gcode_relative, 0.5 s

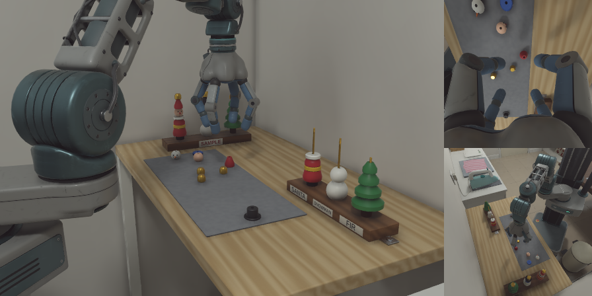R 620 -141 120, 0 0 -100, 5 -100 0, 75, tips 0 -43 158, 51 0 158, 0 50 158, -49 0 158. Camera -289 -586 370, 85 43 -30, 44 -90 -2

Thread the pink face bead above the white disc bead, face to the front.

G91 G1 X21.2 Y73.2 Z-51.5 A-0.2 B-0.1 C-32.7 S38.2
M100 (thumb) 0.0 10.3 0.1
M100 (index) -16.7 0.0 0.1
M100 (middle) 0.0 -16.7 0.1
M100 (ring) 16.4 0.0 0.1
